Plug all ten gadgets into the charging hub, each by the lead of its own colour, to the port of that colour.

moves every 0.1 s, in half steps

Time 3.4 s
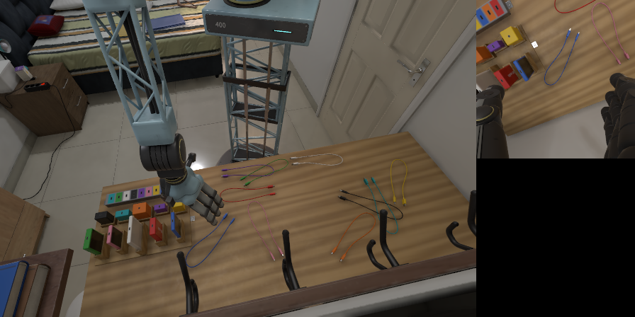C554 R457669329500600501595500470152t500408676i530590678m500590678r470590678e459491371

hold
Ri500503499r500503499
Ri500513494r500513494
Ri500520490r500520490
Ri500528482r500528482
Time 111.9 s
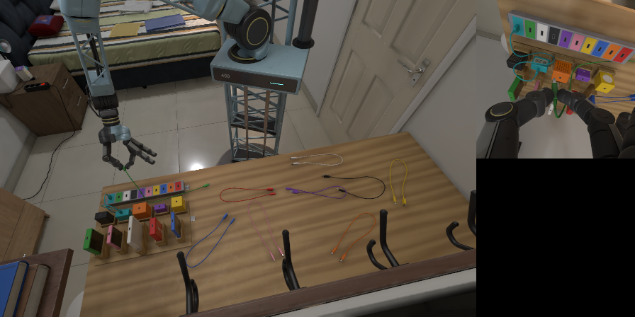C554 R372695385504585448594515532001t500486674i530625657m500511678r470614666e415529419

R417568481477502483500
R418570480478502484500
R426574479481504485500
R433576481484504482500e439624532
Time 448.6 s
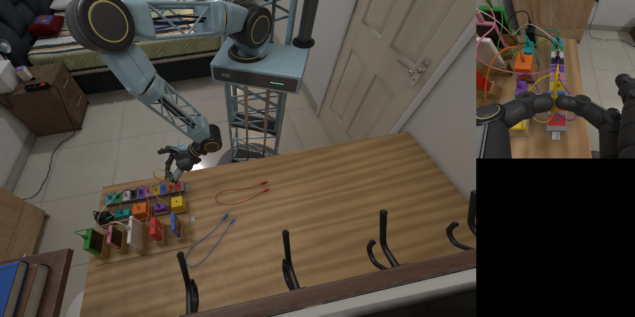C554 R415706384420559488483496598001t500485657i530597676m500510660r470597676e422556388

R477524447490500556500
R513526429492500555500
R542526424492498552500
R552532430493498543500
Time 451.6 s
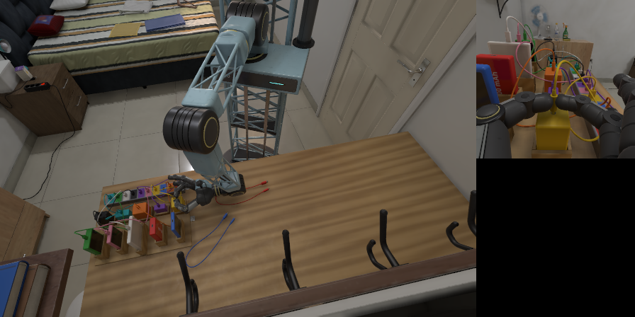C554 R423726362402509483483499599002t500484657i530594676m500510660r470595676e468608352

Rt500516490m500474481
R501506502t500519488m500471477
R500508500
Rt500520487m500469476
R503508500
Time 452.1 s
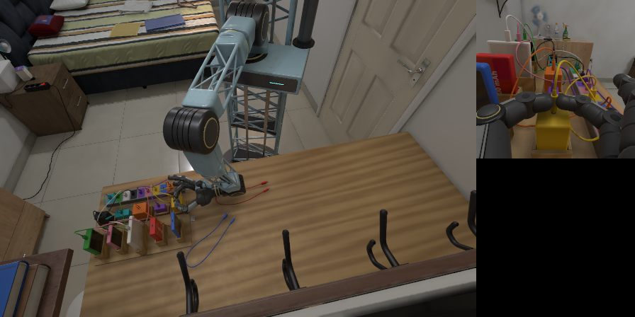C554 R422727362402509483483499599002t500485658i530594676m500510660r470595676e468608352

hold
hold
R500504500t500516490m500473481
R500502500t500506497m500489494
Rt500499500m500499500
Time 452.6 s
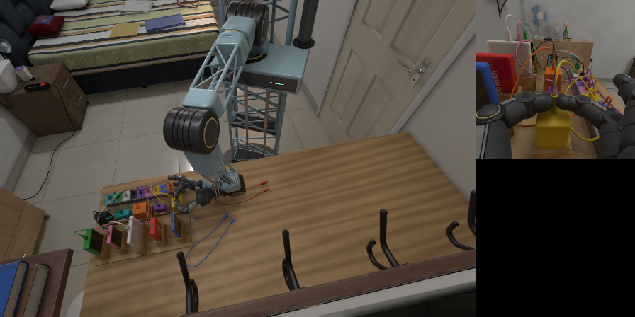C554 R422727362402510483483499599002t500485658i530594676m500510660r470595676e468608352

R500502500500500497500m500501500
R497502500502500486500t500499500
R492500499504500472500t500499500m500501500
R489498499506500465500t500497500i500502499m500503500r500502499
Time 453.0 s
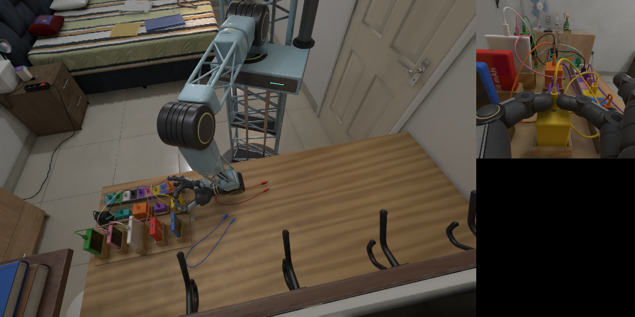C554 R422728362403520483483499599004t500484658i530594676m500511661r470595676e464602353

R490498500507500467500t500493500i500510495m500509500r500510495
R496500501504500479500t500492500i500520489r500519489
Rm500505500r500520488
Rt500499500i500515490r500519487
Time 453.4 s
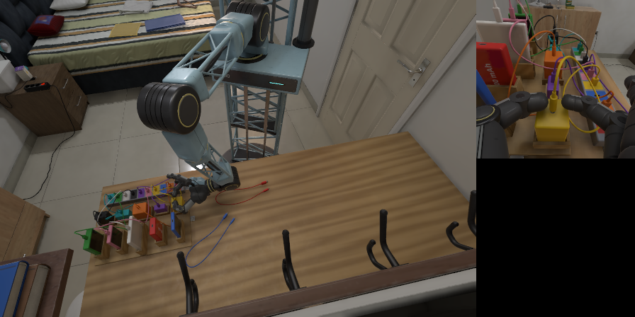C554 R421728362408535485483499599019t500477658i530610668m500519661r470610668e458592356

Rt500502500i500512491
Rt500503500i500510492r500508494
Rr500505496
Rt500504500i500504497m500496500
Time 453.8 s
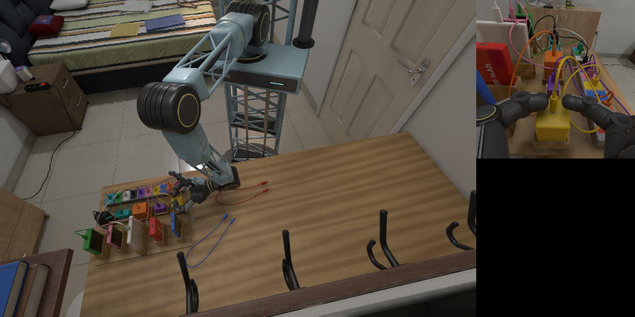C554 R421728362408535485483499599017t500478658i530622659m500519661r470624658e458592356

Rt500505500m500494500
hold
Rt500504500m500494499
Rt500499500m500494499
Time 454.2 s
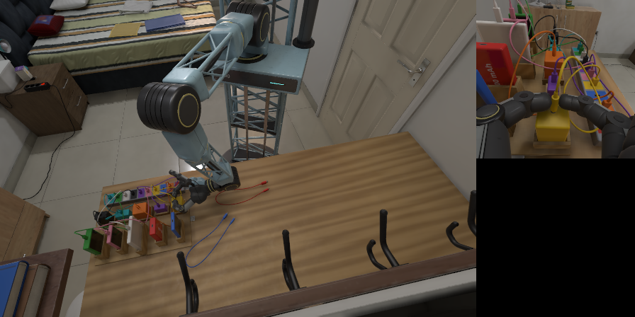C554 R421728362408535485483499599008t500482658i530624657m500514661r470624658e458592356

Rt500505496i500497502m500488493r500499501
Rt500513491i500493506m500478485r500496504
Rt500520487i500493506m500471477r500492507
Ri500492506m500473479r500491507
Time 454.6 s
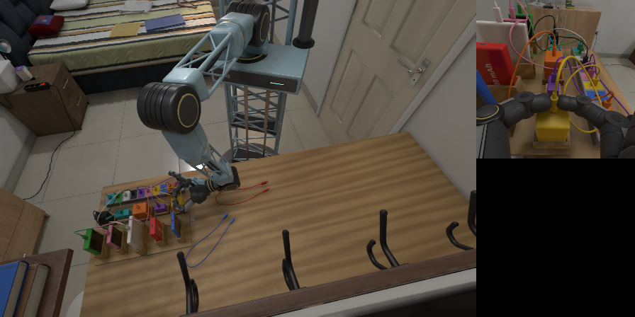C554 R421728362408535485483499599004t500483656i530619662m500510659r470620661e458592356

Rt500519489i500492506m500471480r500492506
Ri500492506r500492506
Ri500492505r500492505
Ri500492505m500471479r500492505
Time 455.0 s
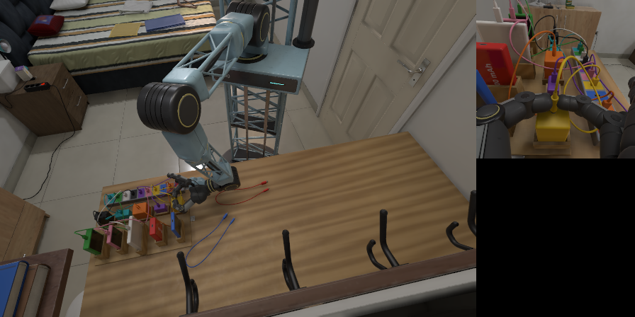C554 R421728362408535485483499599003t500484657i530610668m500511659r470610669e458592356

R500500500500500503500i500492505r500496503
R503500500497500510500i500492505r500495503
R504504502497500512500
R503508500r500501499
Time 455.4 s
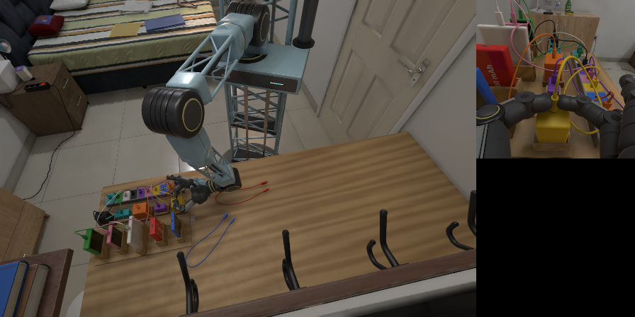C554 R421728362406530484483500599003t500484657i530601674m500511659r470601674e460595355

R501512502
R500516500
R500516500
hold
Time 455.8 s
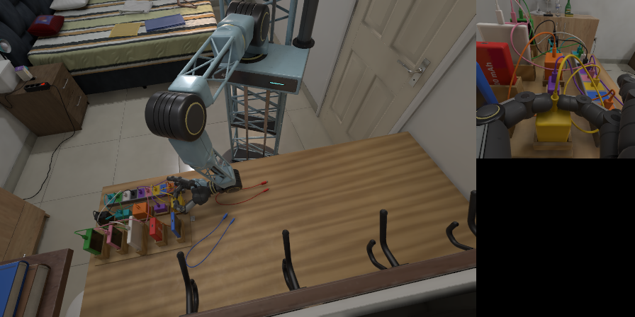C554 R421729362406529484483500599003t500484657i530599675m500511659r470603673e460597355

R501508502
hold
hold
R500512500
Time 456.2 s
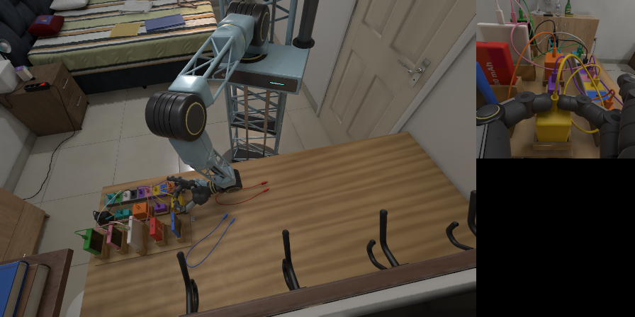C554 R421729362406529484483500599003t500484657i530599675m500511659r470603673e460597355

R500514500
hold
hold
R500508500t500510495m500483491r500503499
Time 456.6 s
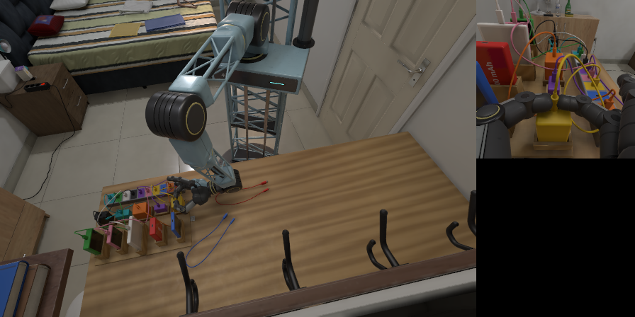C554 R421730362406529484483500599003t500484657i530599675m500511659r470603673e460598355

R500502500t500500501m500499500r500501500
R501500502t500499500
R504500502m500500499
R512498503t500499499
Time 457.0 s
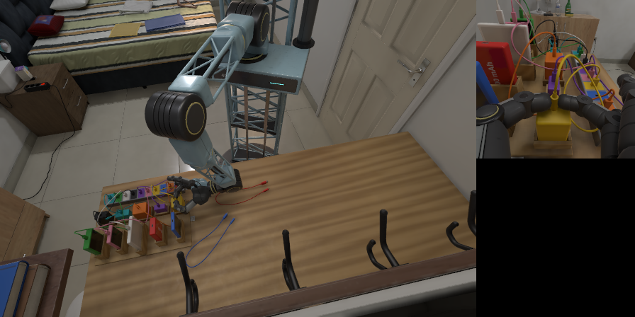C554 R422729362406530484483499599007t500482658i530599675m500512660r470603673e461597355

R521494504i500502499m500501499r500502499
R529484505t500495499i500505497m500505499r500505497
R532472506t500491500i500514491m500511500r500509494
R528448504i500518488r500515489
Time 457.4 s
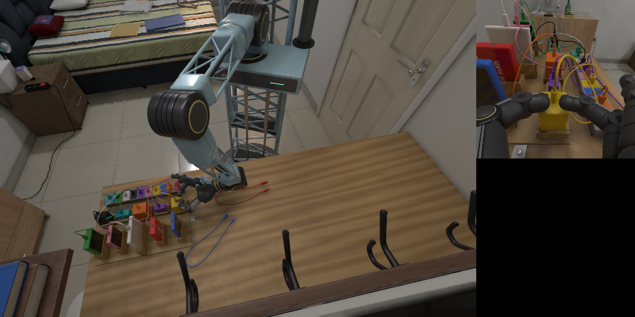C554 R427726363406530484483499599015t500478657i530604672m500517659r470607671e463595354

R520428503t500495501i500517488r500511492
R515418503t500499501i500512490r500507494
R514424505i500507494r500510491
R508454501i500505496r500509492
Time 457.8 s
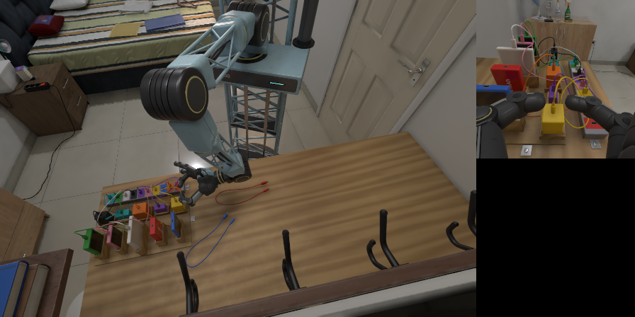C554 R431709364406530484483500599026t500474658i530621660m500524660r470615665e464579354

R503484500r500511490
Rr500509492
Rr500505496
R503500500t500502500m500499500r500505496
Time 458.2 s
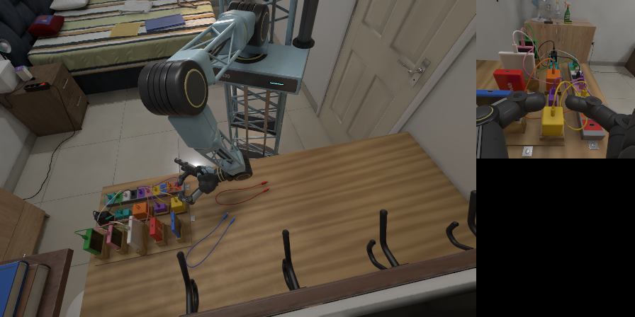C554 R432707364406530484483499599026t500474658i530625657m500524660r470621660e465577355

R512492503500500497500t500502499m500498499r500503497
R527484509503500490500t500505498i500497503m500493497r500499501
R551488516505498481500t500500499i500500499m500499500r500501498
R568498523507498469500t500503499i500498501m500495499r500501499
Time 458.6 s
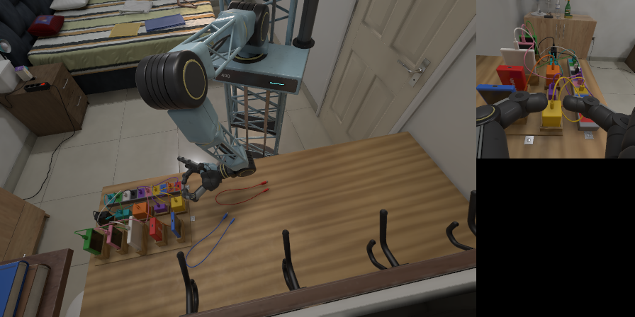C554 R438705366408537484482499598019t500477657i530623659m500519658r470621660e465572356

R581504526509498460500t500499501i500502498m500502502r500504496
R585506528510496451500
R582506528512496447500
R576506527514498446500e434432556
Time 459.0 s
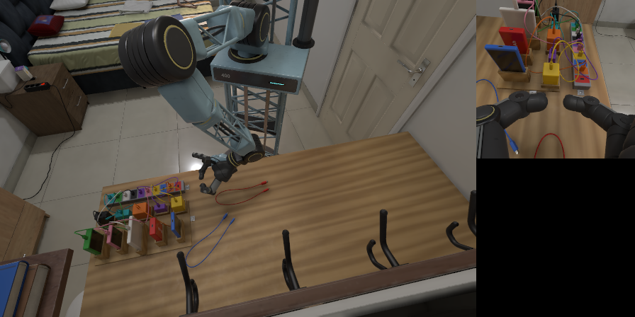C554 R456707372426565486480497598021t500477657i530625657m500521660r470621660e459558362

R572508525516498445500e425438563
R571508523516498445500
R571506523514498443500
R572508525514498443500
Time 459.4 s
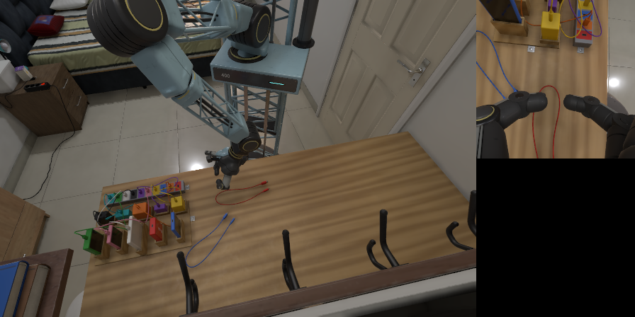C554 R473709378456590495477495597021t500477658i530625657m500521660r470621660e444547374

R571508523516498445500
R571510523517498444500
R574510524517500444500e439500552
R577510524516500445500e445516540
